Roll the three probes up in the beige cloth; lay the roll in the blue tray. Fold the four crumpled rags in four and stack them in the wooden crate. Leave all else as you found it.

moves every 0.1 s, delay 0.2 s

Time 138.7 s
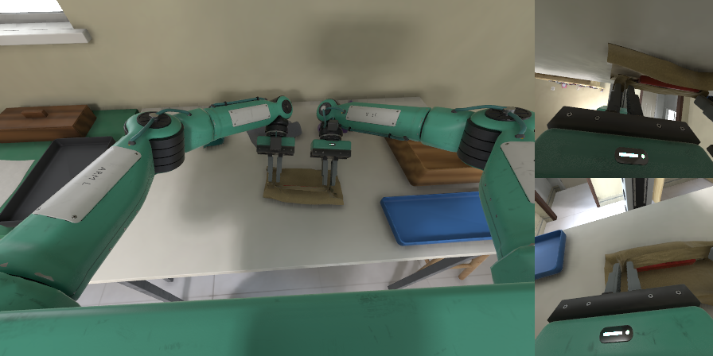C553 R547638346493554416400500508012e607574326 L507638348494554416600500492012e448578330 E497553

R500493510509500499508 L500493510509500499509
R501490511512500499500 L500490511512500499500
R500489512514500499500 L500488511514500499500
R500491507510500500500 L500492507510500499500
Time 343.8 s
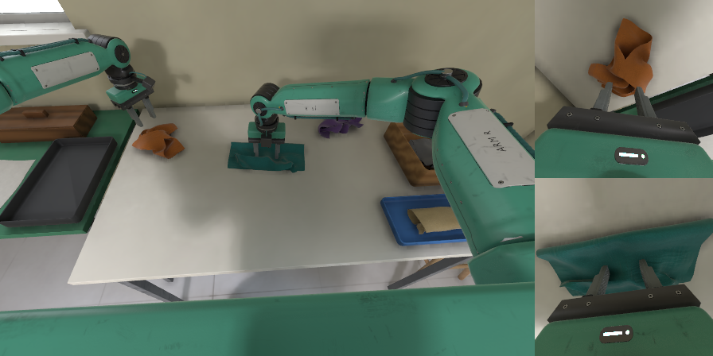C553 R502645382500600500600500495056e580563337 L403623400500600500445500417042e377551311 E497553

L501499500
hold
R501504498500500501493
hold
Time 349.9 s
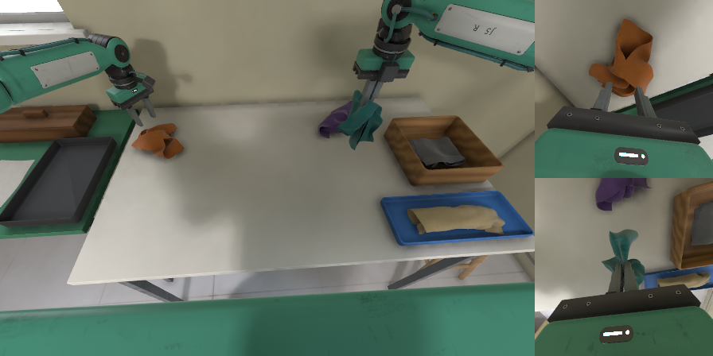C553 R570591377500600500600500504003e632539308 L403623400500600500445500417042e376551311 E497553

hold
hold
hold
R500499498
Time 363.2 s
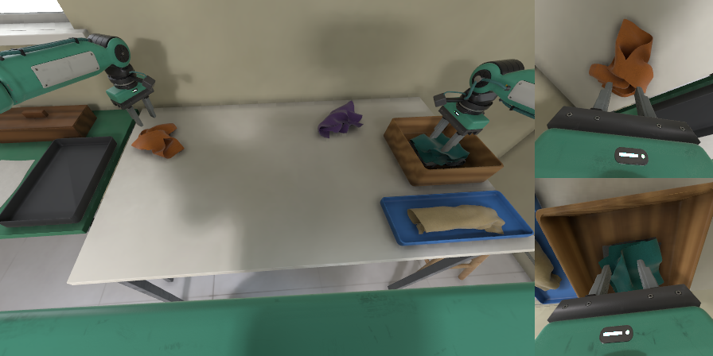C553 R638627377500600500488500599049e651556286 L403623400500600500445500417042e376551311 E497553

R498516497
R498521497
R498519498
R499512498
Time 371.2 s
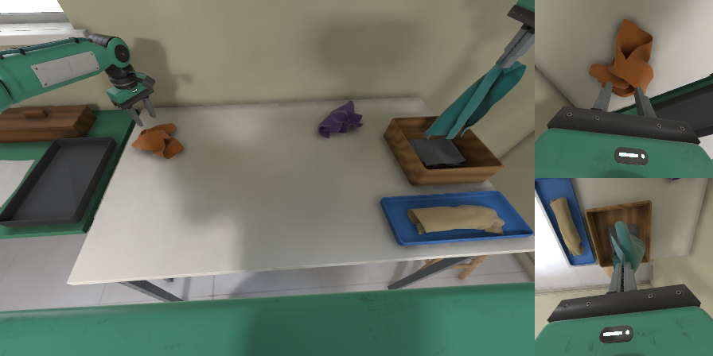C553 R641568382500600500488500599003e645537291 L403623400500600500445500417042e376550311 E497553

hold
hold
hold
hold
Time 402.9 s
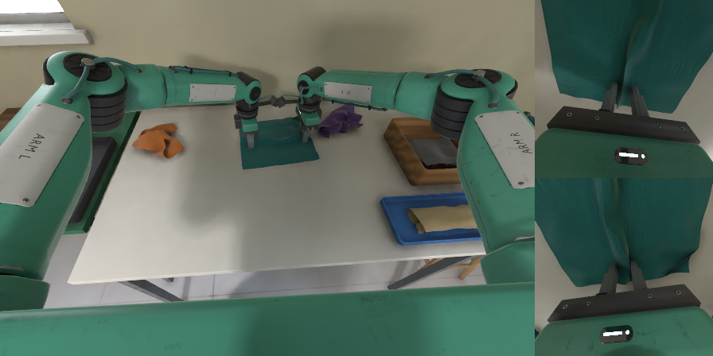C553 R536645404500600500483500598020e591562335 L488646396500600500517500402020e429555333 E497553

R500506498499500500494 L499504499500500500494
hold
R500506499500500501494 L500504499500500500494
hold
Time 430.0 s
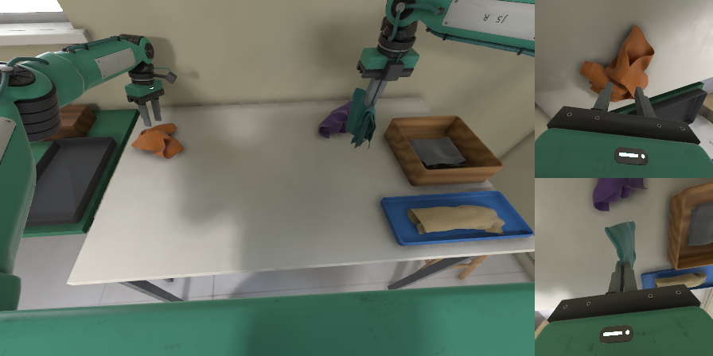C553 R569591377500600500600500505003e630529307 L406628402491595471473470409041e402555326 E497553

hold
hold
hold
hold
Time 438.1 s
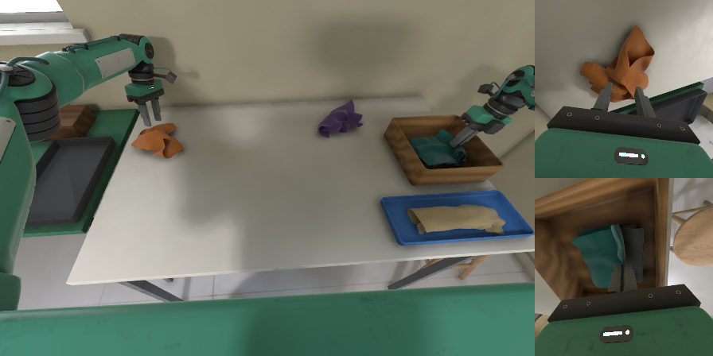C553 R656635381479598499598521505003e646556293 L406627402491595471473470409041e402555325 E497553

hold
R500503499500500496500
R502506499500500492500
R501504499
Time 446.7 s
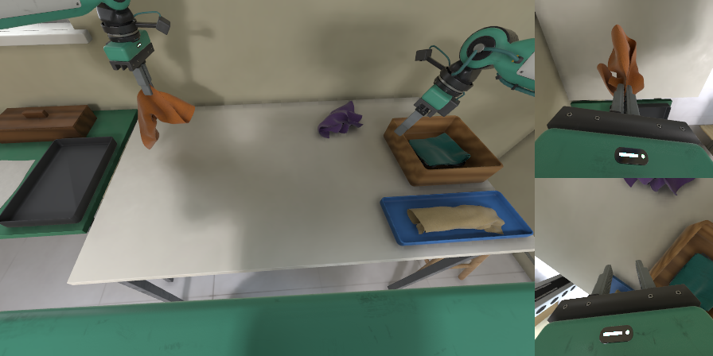C553 R590604366467594504565520573043e652547282 L426585384499600497489497401003e379521304 E497553

R476500497505490506500 L522479487501498500500e507489499
R476500496505491506500 L524483486500498500500e509490502
R476500496505491506503 L526485486500498500500e510490502
R475500495505490506500 L527485486500498500500e511490503
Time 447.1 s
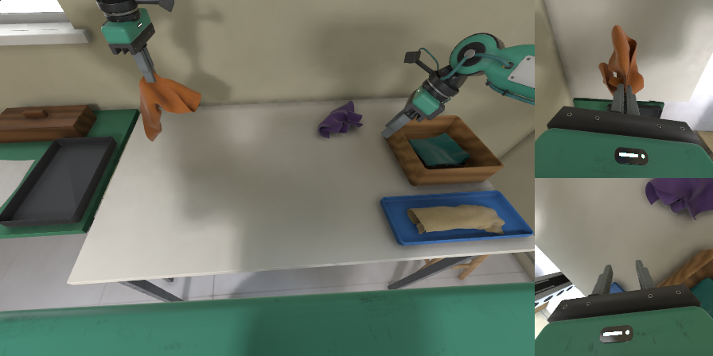C553 R579604365457590506551519584043e652548283 L436574379500600500493500400003e381515302 E497553

R475500495505490506500 L526486486500498499500e512490503
R476499496505491506500 L527485486500498499500
R476500496505491506504e496503508 L526485486500498500500
R475500496505490506500e496501508 L526485486500498500500
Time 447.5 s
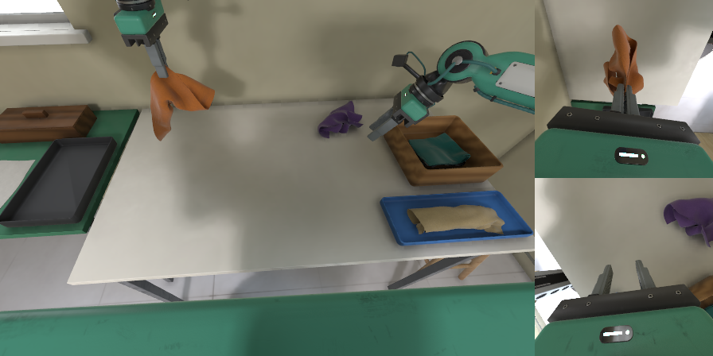C553 R570605364450586506539516591043e651549286 L446569374500600500496500400003e385510302 E497553

R475500495505490506500e495501509 L526486486500498500500
R476500495505491506500 L526486486500498499500
R476499496505491507500 L526485486500498499500
R476500495505491506500 L526485486500498500500
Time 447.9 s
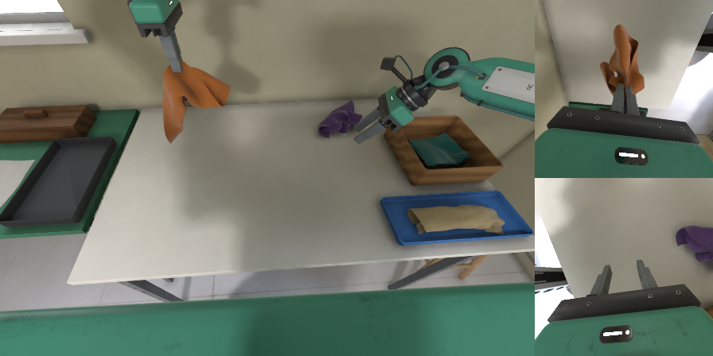C553 R559605363442581504524512596047e649550289 L458563368500600500499500400003e390506303 E497553

R476500495505490506503 L526486485500498500500e517488503
R476499495505490506500 L526486486500498500500e518487502
R475499495504491506500 L526485486e518489502
R475500495505491506500 L526485486500498500500e518491502
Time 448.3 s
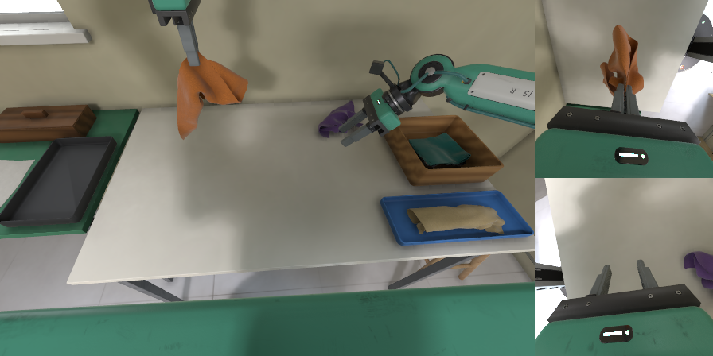C553 R548606361434575500507506600050e647552293 L470557362500600500502500400003e396501303 E497553

R478500496505491506500 L524487487e517492502
R486499497503494504500 L515491491500499499500
hold
hold
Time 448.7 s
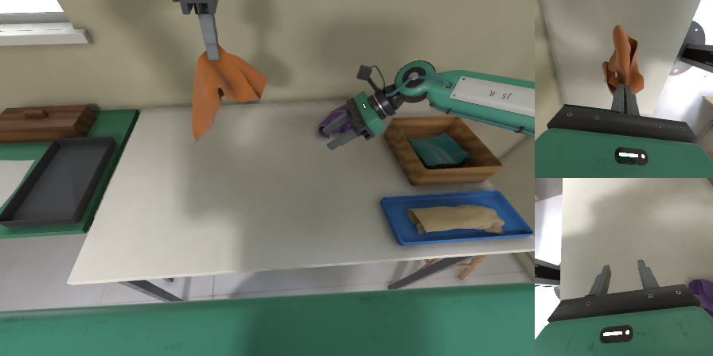C553 R540606360428570497495500600050e644555297 L480552357500600500504500400003e402497303 E497553

hold
hold
hold
hold
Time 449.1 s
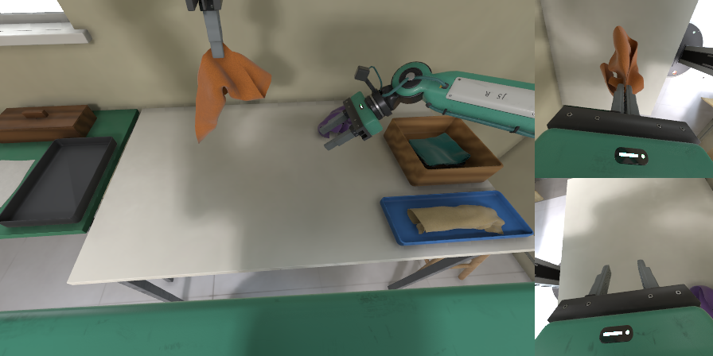C553 R540606360428569497495500600050e644555297 L480552357500600500504500400003e402497303 E497553

hold
hold
hold
hold
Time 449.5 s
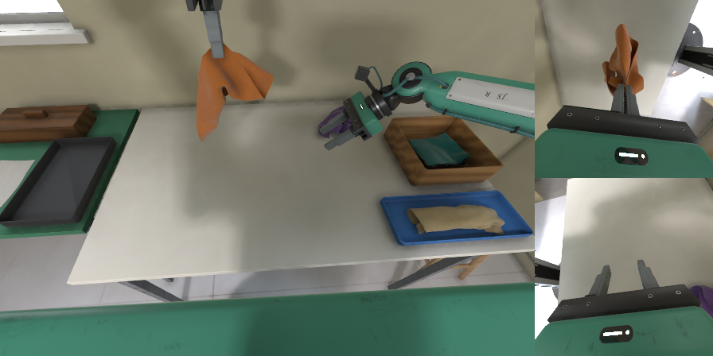C553 R540606360428569497495500600050e644555297 L480552357500600500504500400003e402497303 E497553

hold
hold
hold
hold
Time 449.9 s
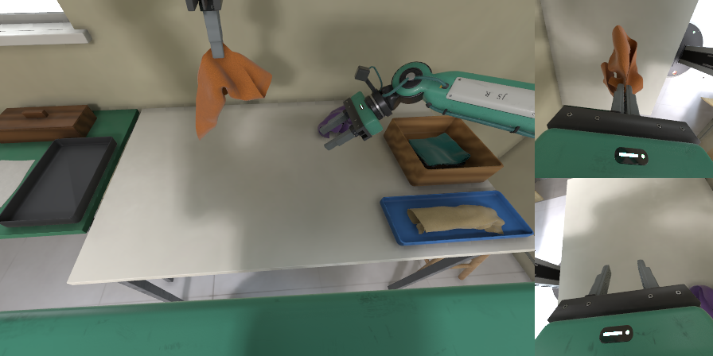C553 R540606360428569497495500600050e644555297 L480552357500600500504500400003e402497303 E497553

hold
hold
hold
hold
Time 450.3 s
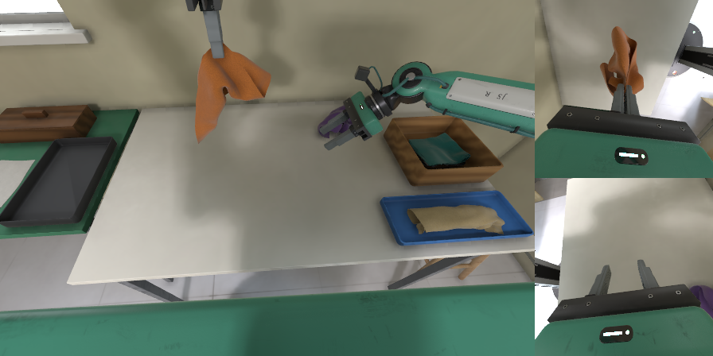C553 R540606360428569497495500600050e644555297 L480552357500600500504500400003e402497303 E497553

hold
hold
hold
hold
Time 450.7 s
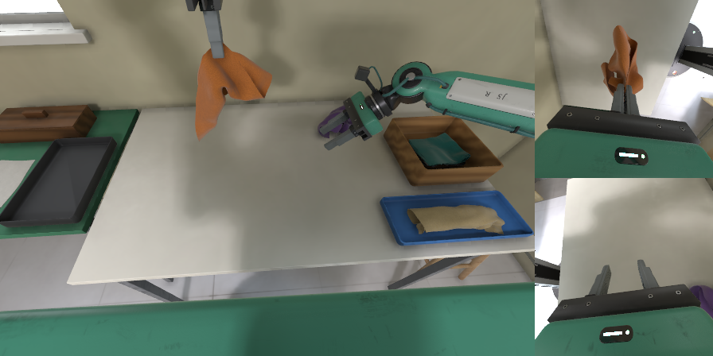C553 R540606360428569497495500600050e644555297 L480552357500600500504500400003e402497303 E497553

hold
hold
hold
hold
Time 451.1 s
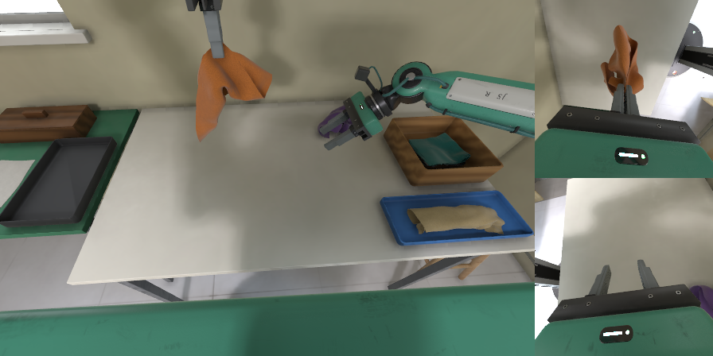C553 R540606360428569497495500600050e644555297 L480552357500600500504500400003e402497303 E497553

hold
hold
hold
hold
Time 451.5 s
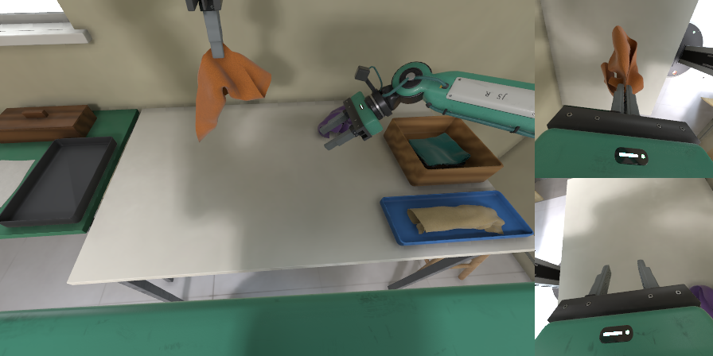C553 R540606360428569497495500600050e644555297 L480552357500600500504500400003e402497303 E497553

hold
hold
hold
hold
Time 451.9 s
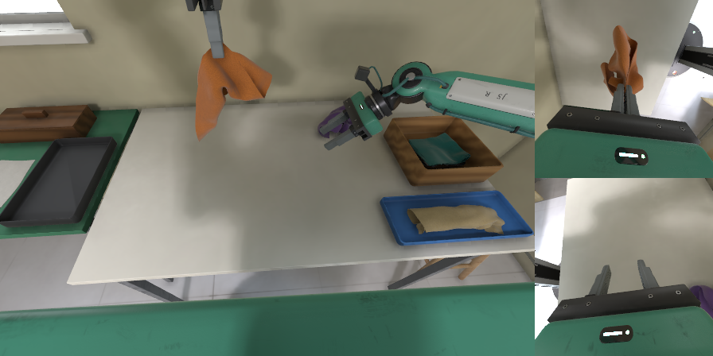C553 R540606360428569497495500600050e644555297 L480552357500600500504500400003e402497303 E497553

hold
hold
hold
R494497496500500501500 L501499500500492500500
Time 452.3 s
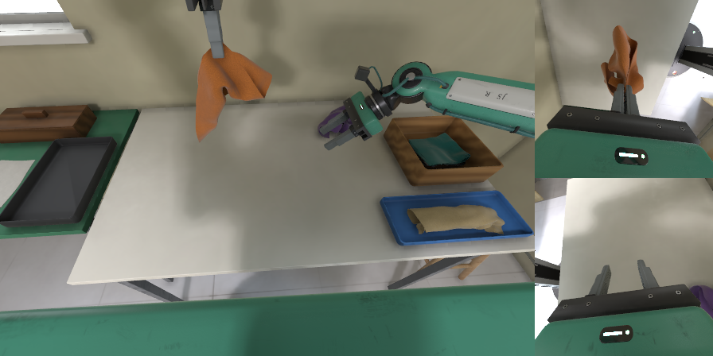C553 R540606360428569497495500600050e644555297 L480552357500600500504500400003e402497303 E497553

R490495493500500503500 L503499501500484500500
R488495492500500504500 L503499502500480500500
R489495492500500504500 L503499502500480500500e510494499
R488495492500500504500 L503499502500481500500
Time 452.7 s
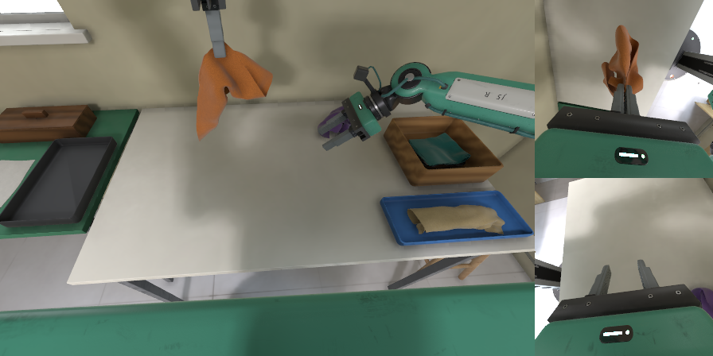C553 R537605358426568496495500600050e644556297 L481552358500600500519500402003e404496303 E497553

R488495492500500503500 L503499502500481500500
R489495493500500503500 L503499503500481500500
R489495493500500504500 L503499503500480500500e510494500
R488495492500500504500 L503499502500480500500
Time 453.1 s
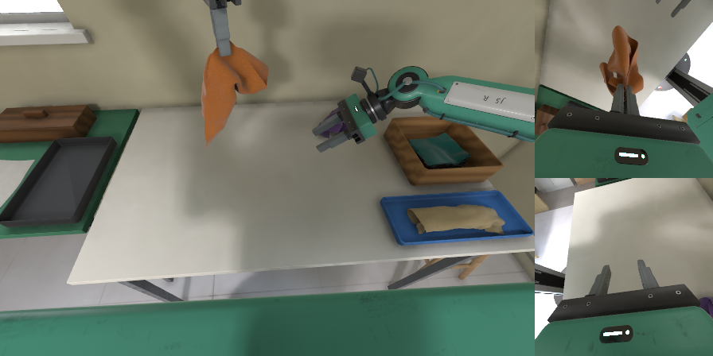C553 R532603355423563497495500600050e644556297 L483552359500600500549500413003e408493302 E497553

R488495492500500504500 L503499501500481500500
R488495492500500504500 L503499502500481499500
R488495492500500504500 L503499503500481499500e510495499
R489495492500500503500 L503499502500481500500
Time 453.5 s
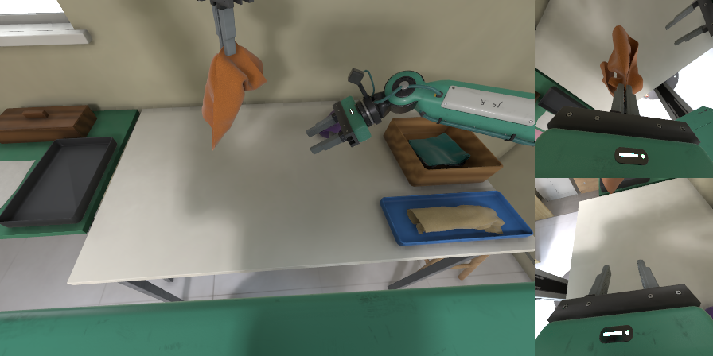C553 R527602353419558496496500600050e644558297 L485552361500600500572500430003e411491302 E497553

R489494492500500503500 L503499502500481500500
R489495492499500504500 L503499502500481500500e505505505
R488495492499500504500 L503499502500481500500
R488495493500500504500 L503499502500481500500
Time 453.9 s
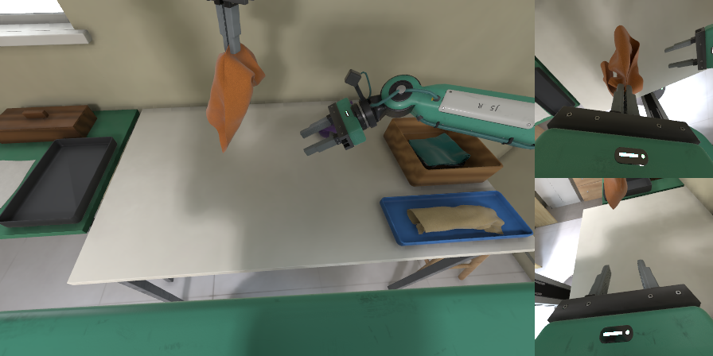C553 R523600350416554496495500600050e643559298 L486552362500600500588500453003e414490302 E497553

R489494492500500504500 L503499502500480500500
R489495492500500504500 L503499502500480500500e505502504
R489495492500500503500 L503499502500481499500e502507508
R488495493500500503500 L502499502500481499500
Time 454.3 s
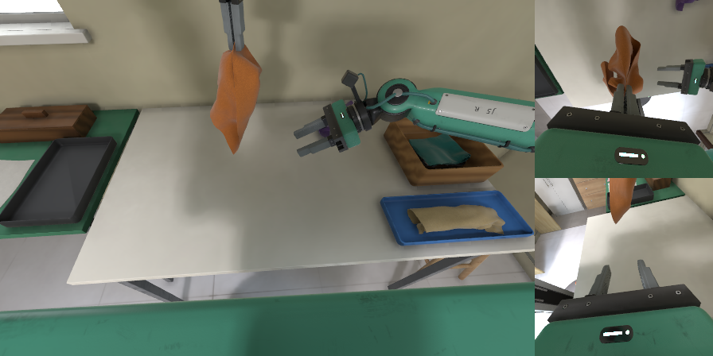C553 R519598347413550496495500600050e643560298 L488552364500600500597500477003e417489302 E497553

R489495493500500503500 L502500502500482500500
R493497494 L502499501500489500500
R497498497500500501500 L501499499500496500500
hold
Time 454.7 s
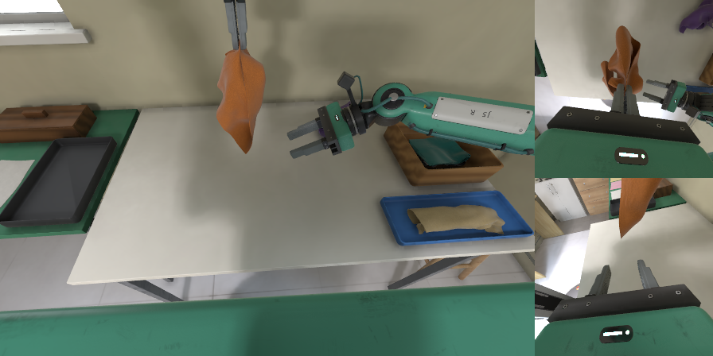C553 R514596344411546496495500600050e642561299 L490552365500600500600500504003e419490303 E497553

L498499499
L498499499
hold
hold
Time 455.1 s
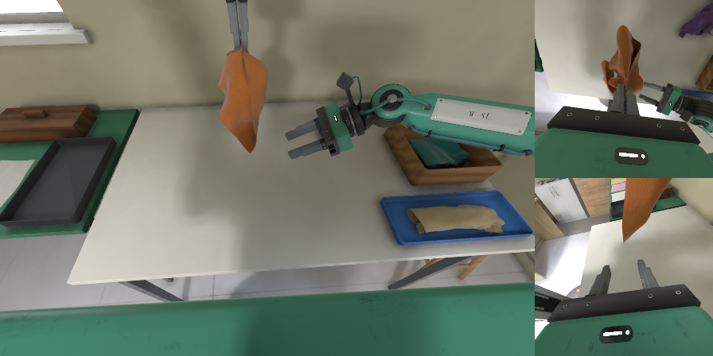C553 R514596345411545496495500600050e642561299 L490552365500600500600500504003e419490303 E497553

hold
hold
hold
hold
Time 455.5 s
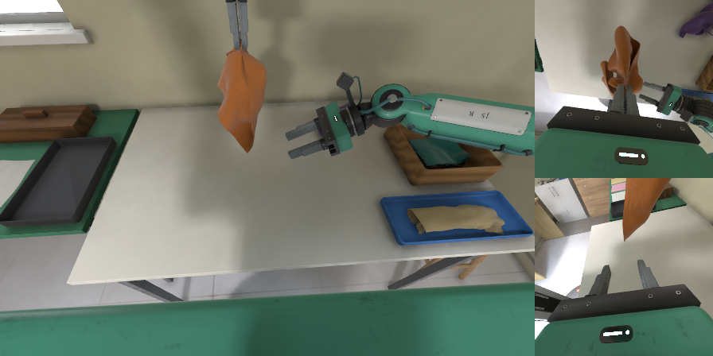C553 R514596345411545496495500600050e642561299 L490552365500600500600500504003e418490303 E497553

hold
hold
hold
hold
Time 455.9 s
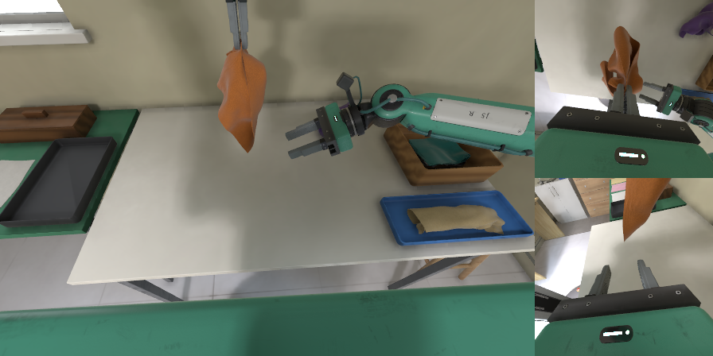C553 R514596345411545496495500600050e642561299 L490552365500600500600500504003e418490303 E497553

hold
hold
hold
hold
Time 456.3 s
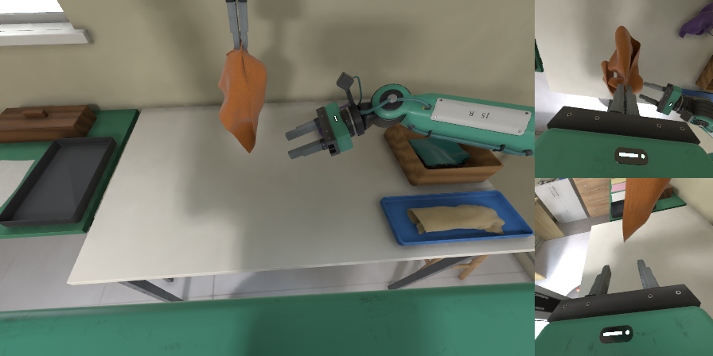C553 R514596345411545496495500600050e642561299 L490552365500600500600500504003e418490303 E497553

hold
hold
hold
hold
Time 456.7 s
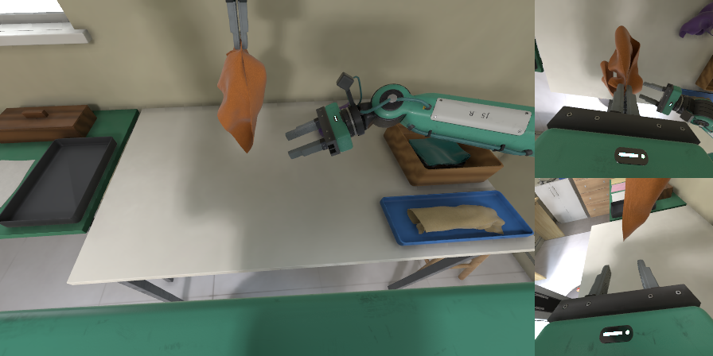C553 R514596345411545496495500600050e642561299 L490552365500600500600500504003e418490303 E497553

hold
hold
hold
hold
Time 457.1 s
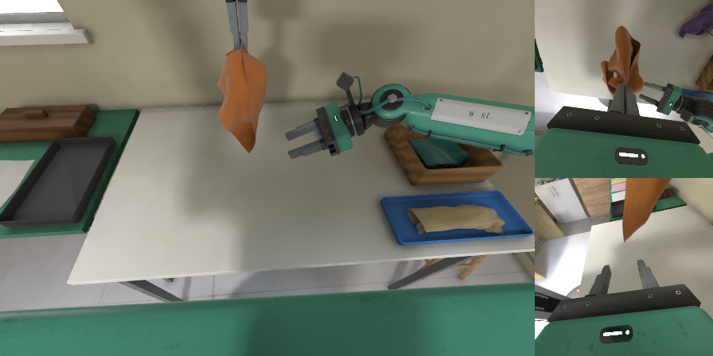C553 R514596345411545496495500600050e642561299 L490552365500600500600500504003e418490303 E497553

hold
hold
hold
hold
hold
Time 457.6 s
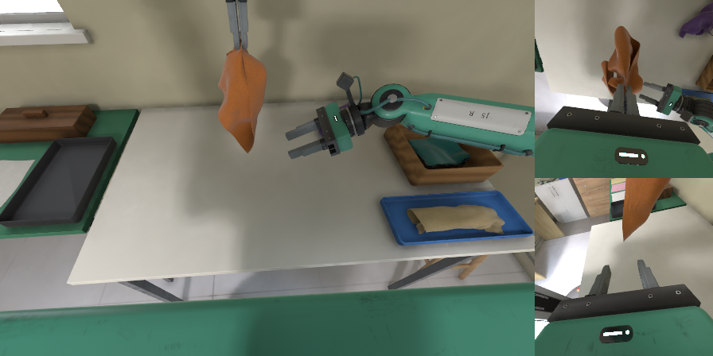C553 R514596345411545496495500600050e642561299 L490552365500600500600500504003e418490303 E497553

hold
R479500500500500500505e486496517 Le500502502
R459501502500500500510e471493533
R448501503e465493538
R452501503e464495534
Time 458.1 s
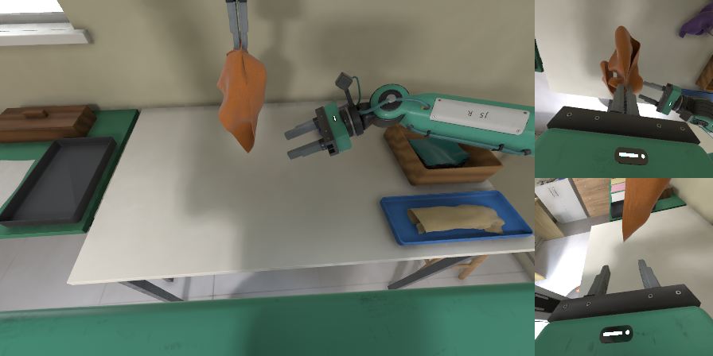C553 R508597345411545496495500600060e636560306 L490552365500600500600500504003e418490303 E497553

R465501501e473495524
R479501499
R485500498
R487500498
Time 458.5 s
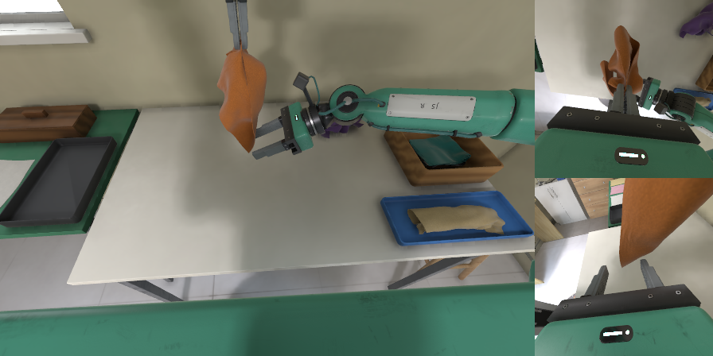C553 R492598346411546496495500600060e626557316 L490552365500600500600500504003e419490303 E497553

R491500498
R496500499
hold
hold
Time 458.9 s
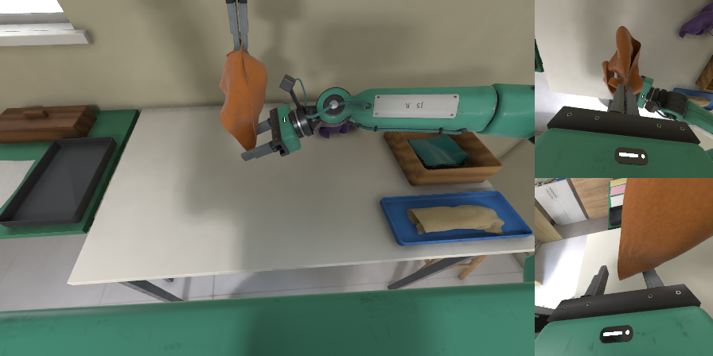C553 R487598346411545496495500600060e623556319 L490552365500600500600500504003e419490303 E497553

hold
hold
hold
hold
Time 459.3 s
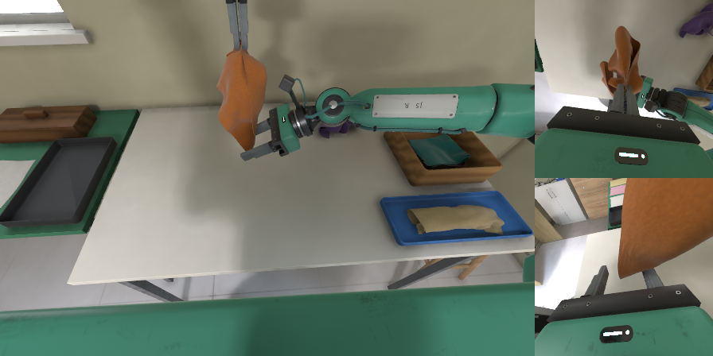C553 R487598346411545496495500600060e622557319 L490552365500600500600500504003e418490303 E497553

hold
hold
hold
hold
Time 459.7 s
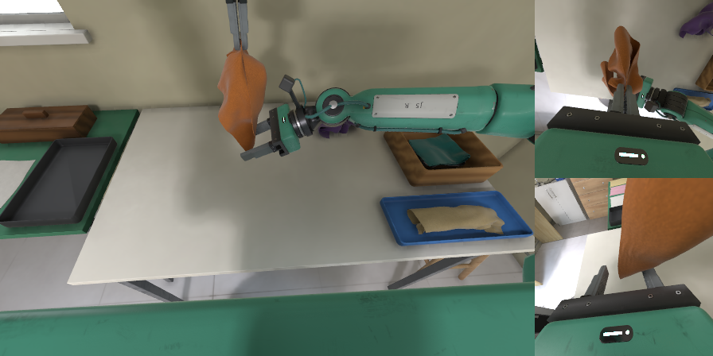C553 R487598346411545496495500600060e622557319 L490552365500600500600500504003e418490303 E497553

hold
R499499499500500500485
hold
hold
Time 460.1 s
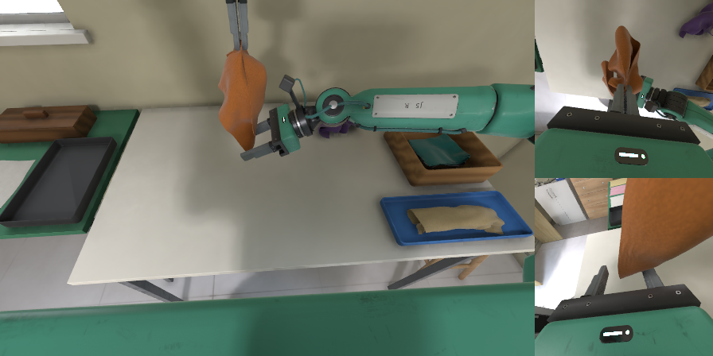C553 R487598346411545496495500600050e622557319 L490552365500600500600500504003e418490303 E497553

hold
R500499498500500500485
hold
hold
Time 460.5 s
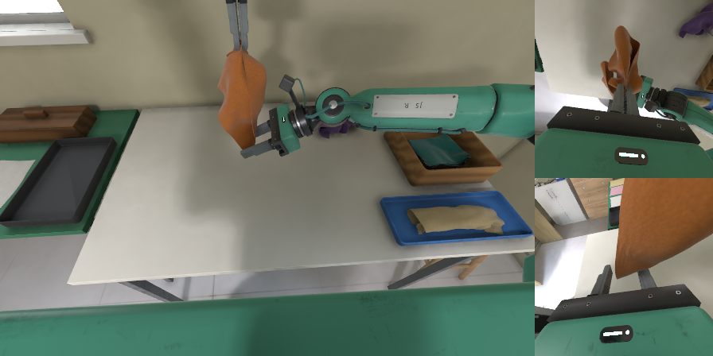C553 R487598346411545496495500600035e622557319 L490552365500600500600500504003e418490303 E497553

hold
R499500499500500500490
R499500499500500500490
R499499499501500500493
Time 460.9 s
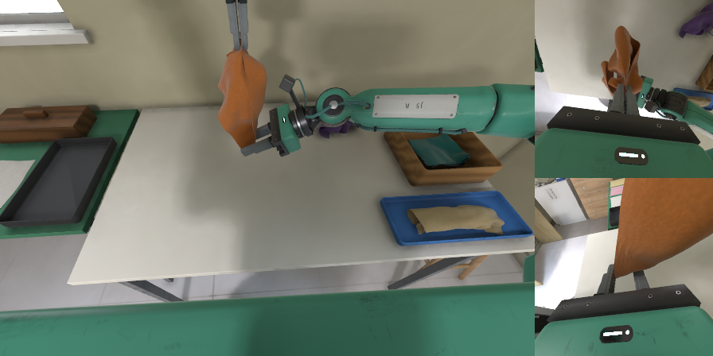C553 R487598346411545496495500600020e623557319 L490552365500600500600500504003e418490303 E497553

hold
R499499499500500500500
hold
R500499499500500500495
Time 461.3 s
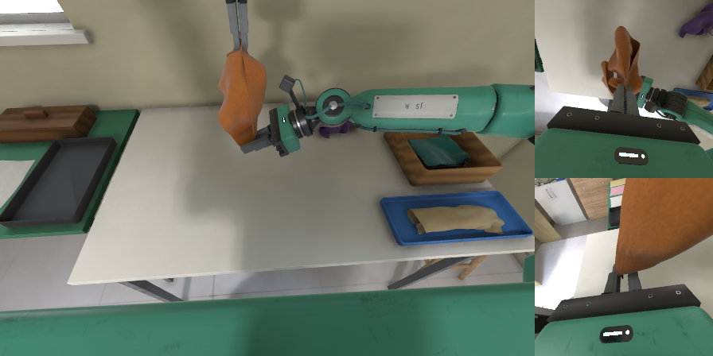C553 R487598346411545496495500600013e622557319 L490552365500600500600500504003e418490303 E497553

hold
hold
hold
R499499499500500500495
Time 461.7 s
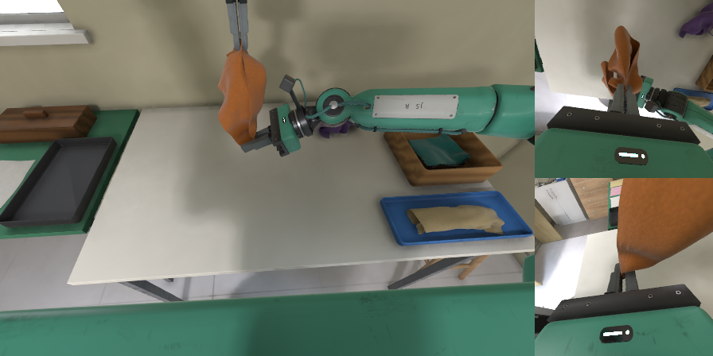C553 R487598346411545496495500600006e623557319 L490552365500600500600500504003e418490303 E497553

hold
hold
hold
hold
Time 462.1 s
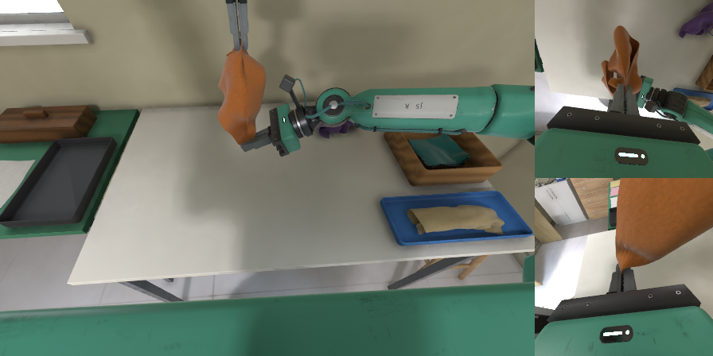C553 R487598346411545496495500600002e623557319 L490552365500600500600500504003e418490303 E497553

hold
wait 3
R511497499500500494500 L491502498502506498500
R522494500501500489500 L483504498503512496500
R526490501501500487500 L479506498503515494500
